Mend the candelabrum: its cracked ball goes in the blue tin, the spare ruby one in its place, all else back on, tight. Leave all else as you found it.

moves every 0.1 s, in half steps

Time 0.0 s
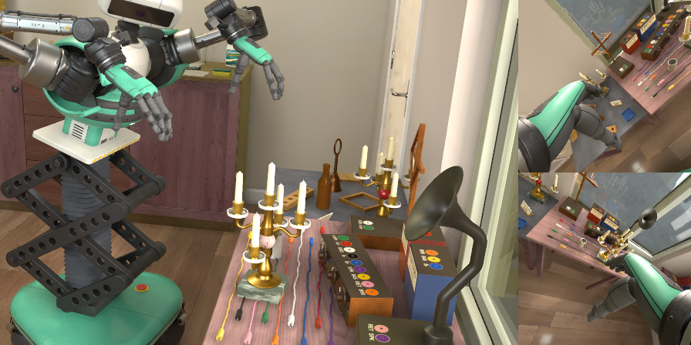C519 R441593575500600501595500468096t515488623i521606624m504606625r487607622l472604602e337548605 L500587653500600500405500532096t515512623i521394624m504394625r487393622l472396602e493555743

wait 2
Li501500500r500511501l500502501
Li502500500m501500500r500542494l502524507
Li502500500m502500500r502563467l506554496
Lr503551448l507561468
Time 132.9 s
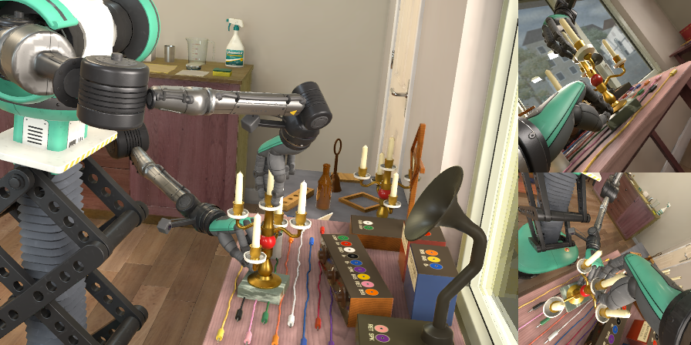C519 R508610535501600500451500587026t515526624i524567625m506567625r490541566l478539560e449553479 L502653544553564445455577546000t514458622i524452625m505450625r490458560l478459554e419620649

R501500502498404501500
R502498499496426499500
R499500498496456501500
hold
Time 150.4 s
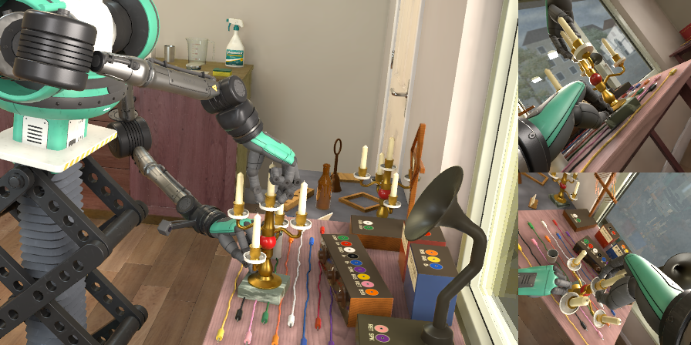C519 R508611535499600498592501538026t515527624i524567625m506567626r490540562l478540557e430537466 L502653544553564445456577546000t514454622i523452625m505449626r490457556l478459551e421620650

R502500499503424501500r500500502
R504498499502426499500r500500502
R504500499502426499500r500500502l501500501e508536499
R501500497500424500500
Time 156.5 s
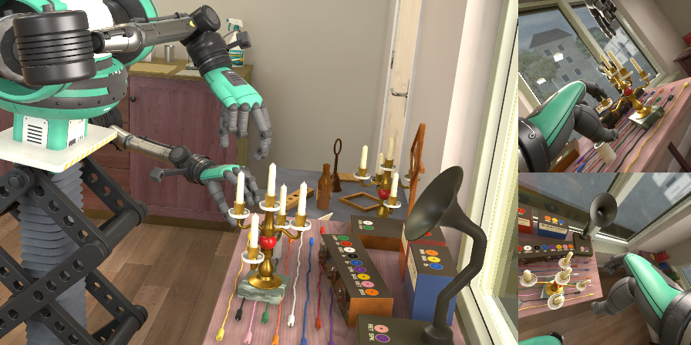C519 R492584521500600499575499434070t515504624i524589626m506590625r490541565l478540559e428537465 L495632566553564444455577546070t515496624i524411625m507411625r490460566l478461560e399614663

R454498460r500499501
R476500478l500499501
hold
R500500500
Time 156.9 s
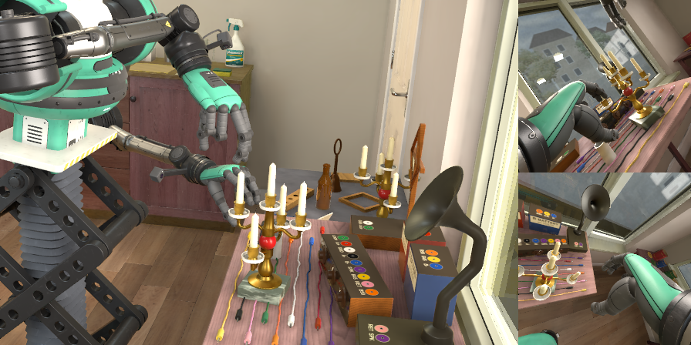C519 R485584516500600498575499434071t515504624i524589626m506590625r490540566l478539560e420538461 L495632566553564444455577546070t515496624i524411625m507411625r490460566l478461560e399614662

hold
hold
hold
hold
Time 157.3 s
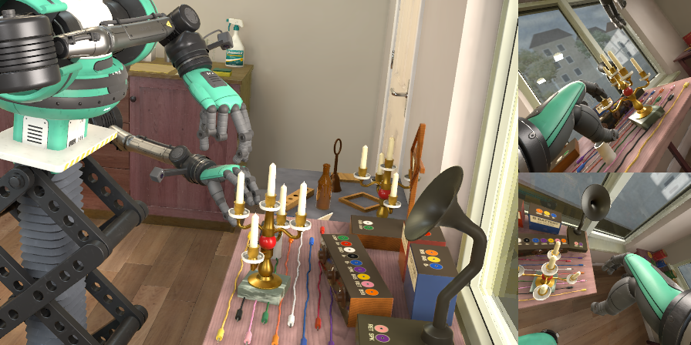C519 R485584516500600498575499434071t515504624i524589626m506590625r490540566l478539560e420538461 L495632566553564444455577546070t515496624i524411625m507411625r490460566l478461560e399614662

hold
hold
hold
hold
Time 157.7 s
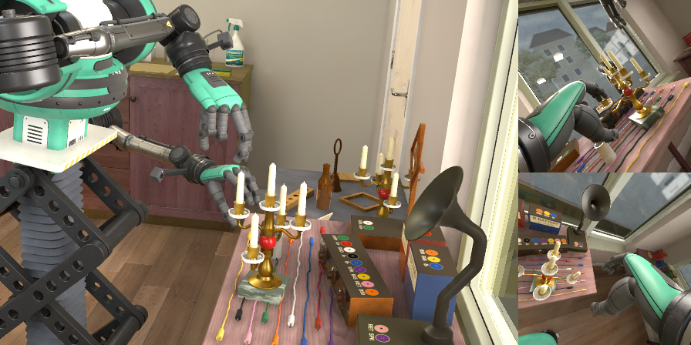C519 R485584516500600498575499434071t515504624i524589626m506590625r490540566l478539560e420538461 L495632566553564444455577546070t515496624i524411625m507411625r490460566l478461560e399614662

done
